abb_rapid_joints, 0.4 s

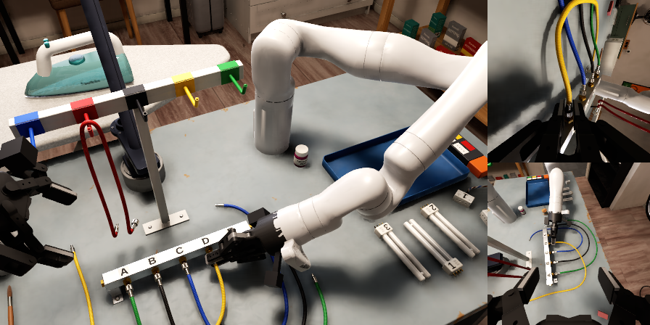R joints -8 -9 3 123 -45 68 101, 338 -177 344, 20 63 -75, 95 -31 -1, 85. L joints -33 82 -61 119 16 24 -4, 316 39 50, -35 -79 -50, -6 -51 86, 12. Camera 713 -136 779, -59 34 -73, 51 86 -1
T_ROB_R: MoveAbsJ [-7.6,-9.3,3.2,123.0,-44.7,68.0,100.9], vmax, fine, tool0;
T_ROB_R: g_MoveTo 85.3;
T_ROB_L: MoveAbsJ [-32.5,81.8,-61.1,119.1,15.7,23.8,-3.7], vmax, fine, tool0;
T_ROB_L: g_MoveTo 11.8;

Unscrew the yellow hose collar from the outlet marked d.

T_ROB_R: g_MoveTo 85.4;
T_ROB_L: MoveAbsJ [-25.2,70.3,-57.9,120.4,13.1,21.5,-11.2], vmax, fine, tool0;
T_ROB_L: g_MoveTo 7.0;
